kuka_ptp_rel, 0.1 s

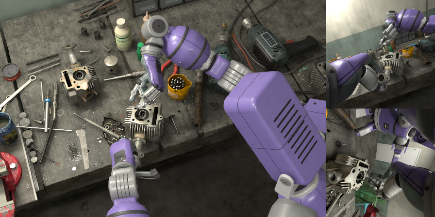R joints 108 23 -28 53 110 -110 -138, 611 -105 160, 38 77 -51, -91 42 -5, 6, tips 15 31 125, 15 62 126, 6 44 68, -10 39 61. L joints 114 46 -75 105 -92 42 -161, 563 18 81, 0 -44 -90, -72 62 -30, 26, tips 15 -24 124, 21 -65 125, 4 -64 125, -12 -61 122. Torso joints 319. Camera 105 655 1464, 27 -49 -83, -90 -43 -4

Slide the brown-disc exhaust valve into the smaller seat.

R: PTP_REL {A1 -0.29, A2 0.02, A3 0.00, A4 0.06, A5 -0.06, A6 0.04, A7 -0.30}
R: GRIP(0.0)
L: GRIP(10.8)
